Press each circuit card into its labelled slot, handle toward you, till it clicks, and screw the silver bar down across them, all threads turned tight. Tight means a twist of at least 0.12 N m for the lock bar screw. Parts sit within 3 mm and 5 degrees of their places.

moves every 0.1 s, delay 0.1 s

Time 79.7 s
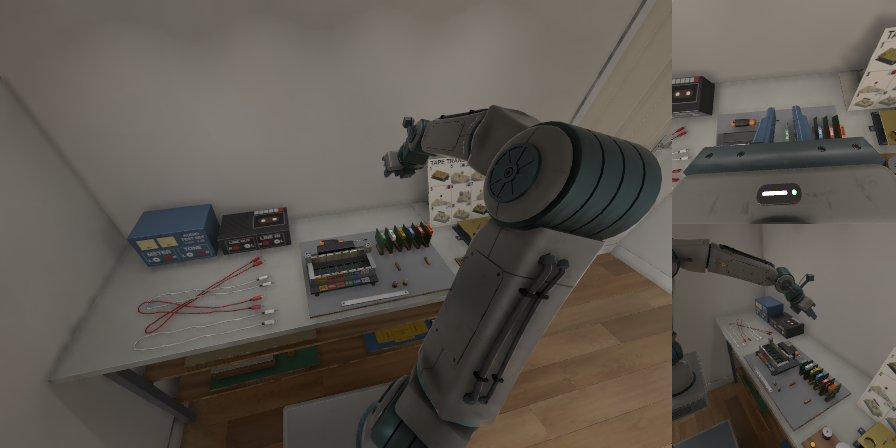C540 R548592428485574566598500522024e558529304

R499520500e500520500
R499525500e500522501
R500528500e501523501
R500526500e500523501
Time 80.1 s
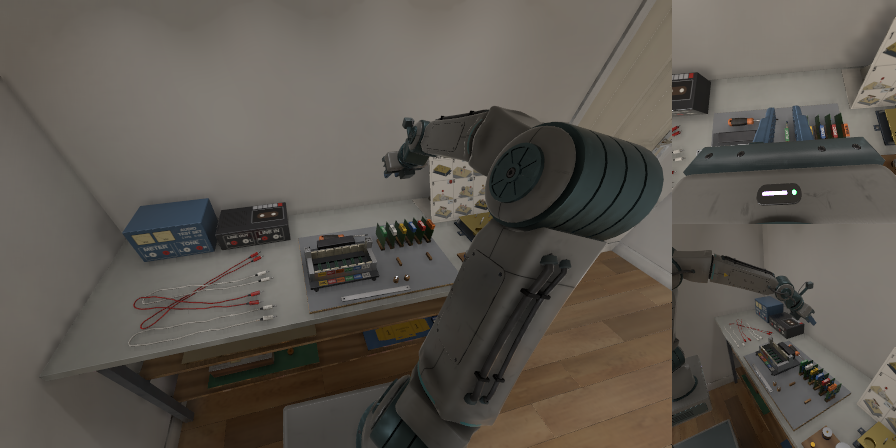C540 R548593428486574566598500522024e558528304

R500523499e500523500
R500521500e499522499
R500522500e500522500
R500521500e500522500
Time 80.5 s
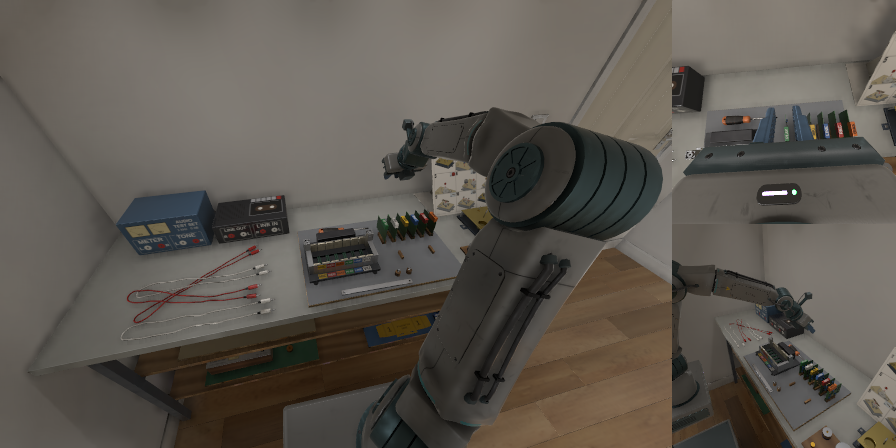C540 R548594429485574566598500522024e558529304

R500522500e500522500
R500521500e500522500
R500522500e500522500
R500523500e500522500
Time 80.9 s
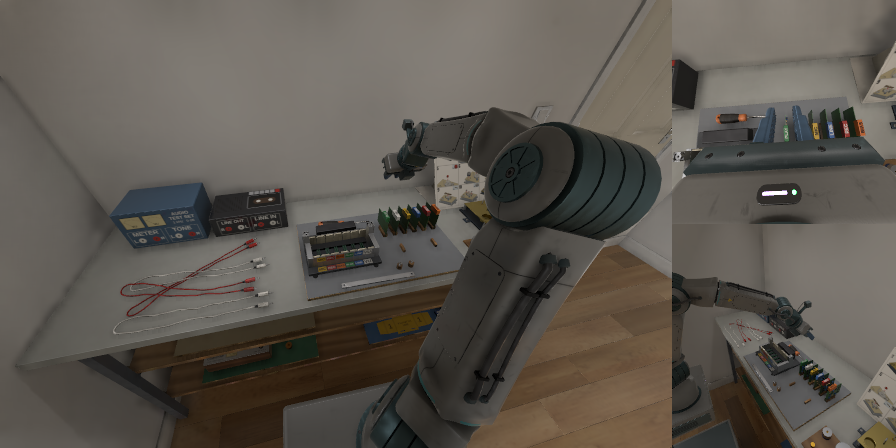C540 R548594429485574566598500522024e558529304

R500522499e500522500
R500522500e500522500
R500521500e500522500
R500521500e500522500
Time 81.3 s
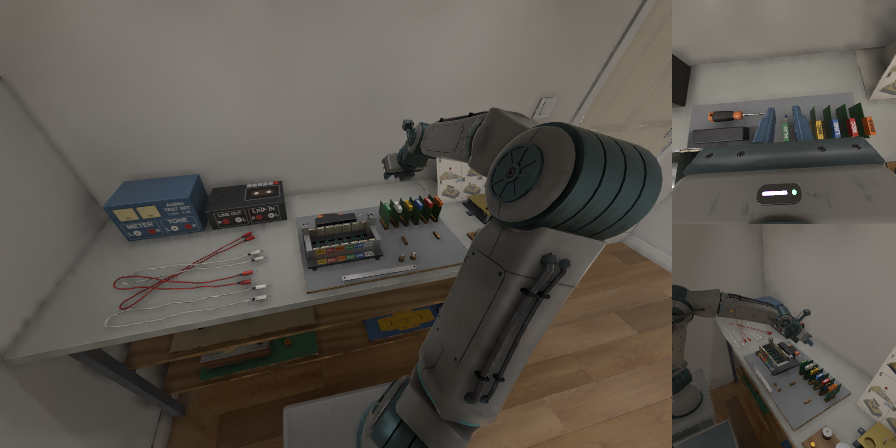C540 R548594428485574566598500522024e558528304

R500522500e500522500
R500522500e500522500
R500522500e500522500
R500521500e500522500
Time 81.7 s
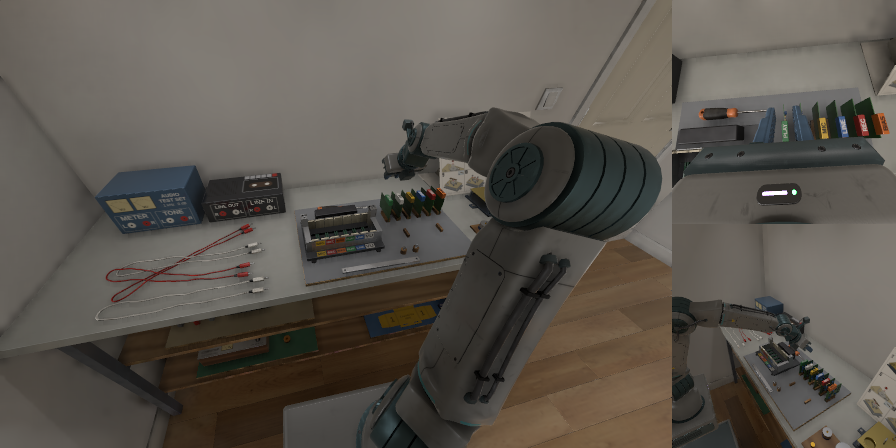C540 R548594428485574566598500522024e558529304

R500520500e499522499
R500517500e499522499
R500512500e499517498
Re500509499
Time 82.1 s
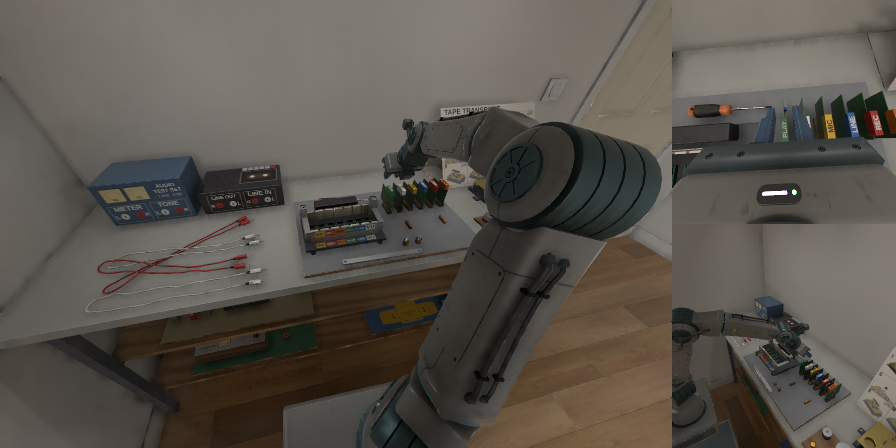C540 R548593428485574566598500522024e558529304

R500501500
hold
hold
hold
R499507500
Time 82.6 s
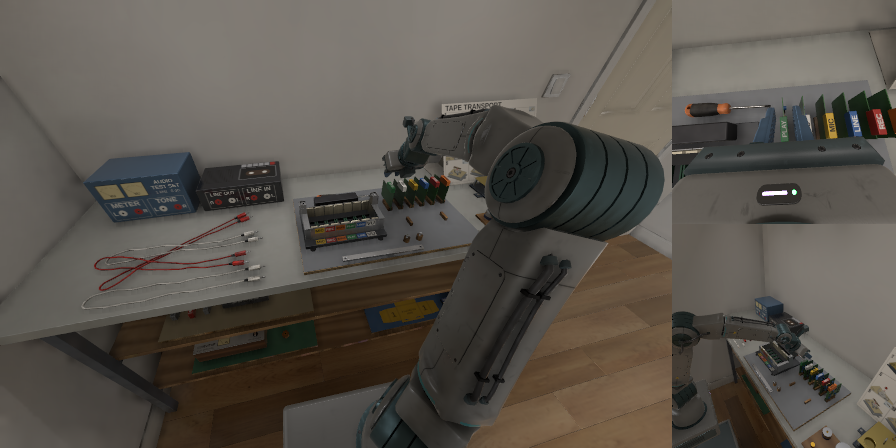C540 R548592428485574566598500522024e558528304

R498513500
R497519500
R498520500
R499519500
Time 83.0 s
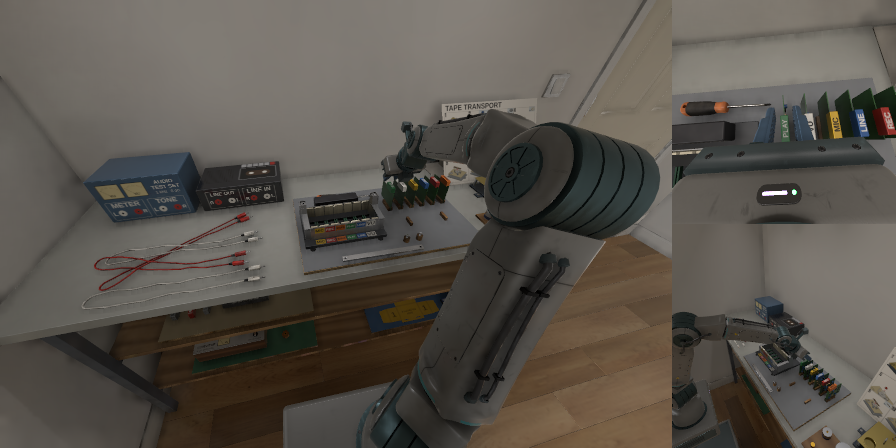C540 R547597428485574566598500522024e558529305

R500516500
R500509500
hold
hold
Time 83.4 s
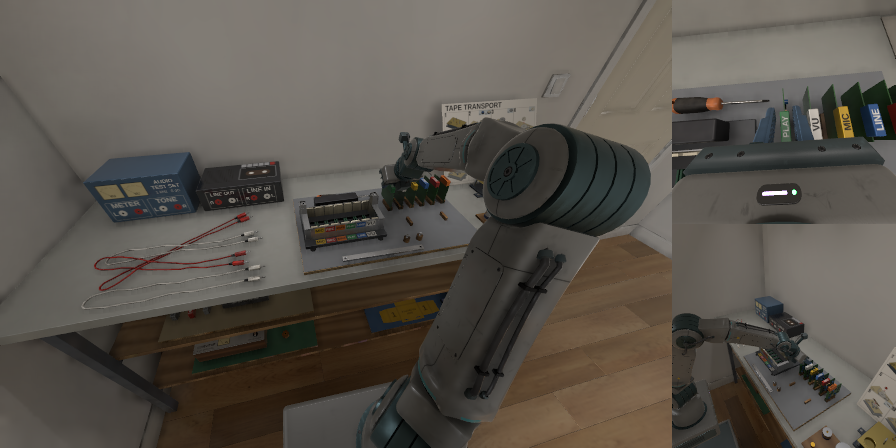C540 R547602429485574566598500522024e559530307

R500500500500500501476
hold
hold
hold
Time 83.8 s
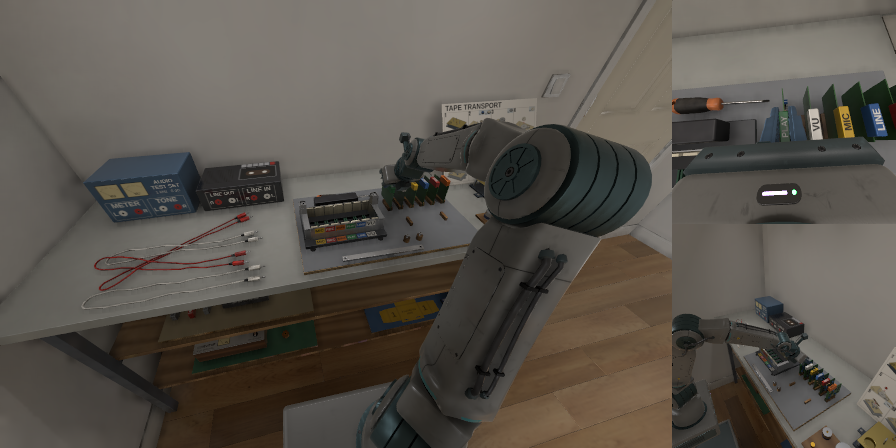C540 R547602429485574566598501522012e560530307

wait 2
R500491500
R500478500
R500460500
R499449499
R491445493
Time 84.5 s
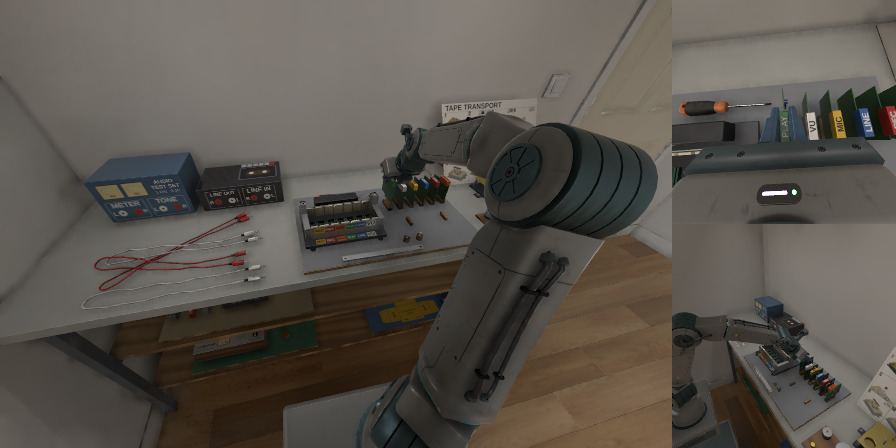C540 R547592429485574566598501522012e557528303

R481451484
R468468473
R460485465
R454496460
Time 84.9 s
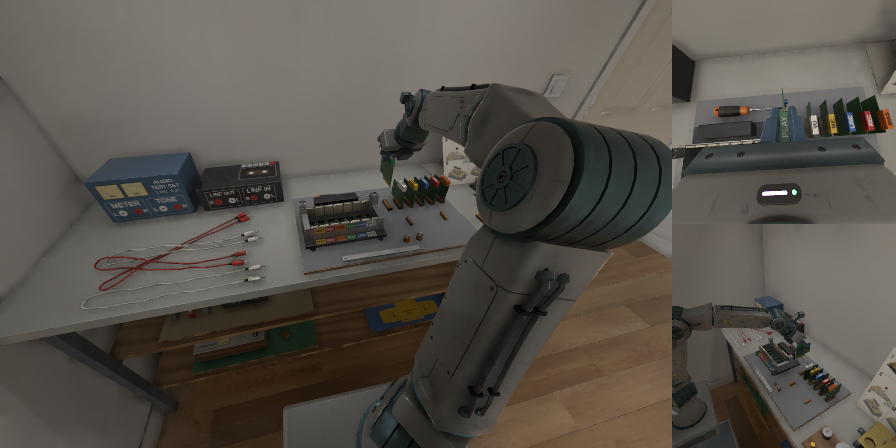C540 R538575421485574566598501522012e545523292

R454499459
R454500460
R456503462
R466513471
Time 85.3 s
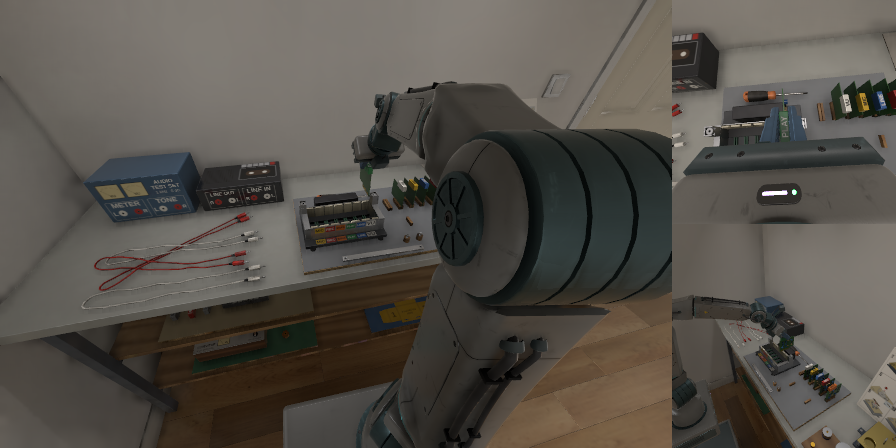C540 R522575407485574566598500522012e532521280

R479524481e482502485
R491528492
R497525497
R499515500
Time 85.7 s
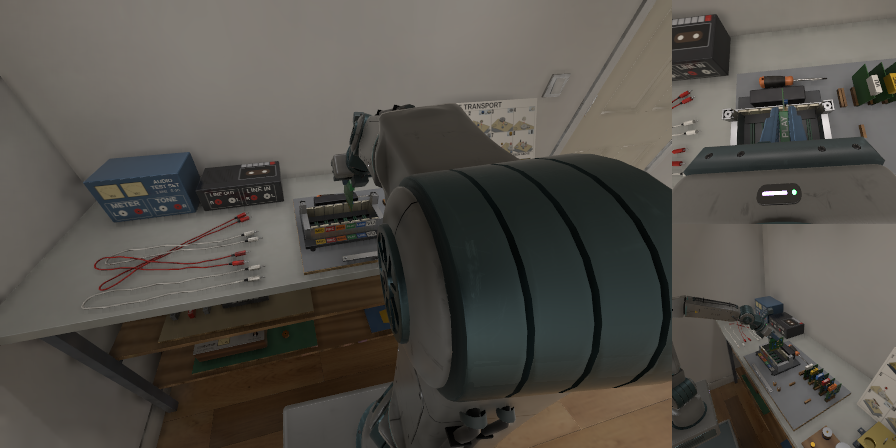C540 R511584398485574566598500522012e524521273

hold
hold
hold
R501500500
hold
